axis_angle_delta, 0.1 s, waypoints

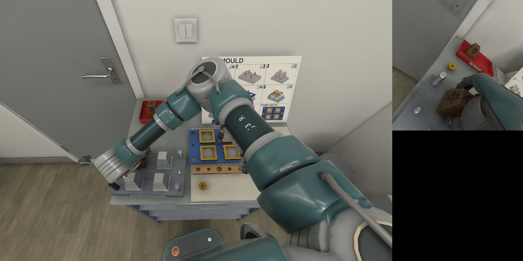R 451 121 51, 0 0 -100, 95 -31 0, 45, tips 15 16 124, 24 76 125, 7 77 125, -10 40 63, -21 39 57. Base. Head -16 55. Camera 124 -21 649, 55 -16 -82, -27 -96 0

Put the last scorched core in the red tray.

position: 0.0 0.0 2.3; rotation: 0.42 0.90 0.07 0.3; gripper: 3.0; thumb: 0.4 3.9 -1.2; index: -0.2 -2.2 -0.5; middle: -0.1 -2.2 -0.7; ring: 0.0 0.0 -0.4; little: 0.0 0.0 -0.3
base: 0.0 0.0 0.0
head: 0.1 -0.2
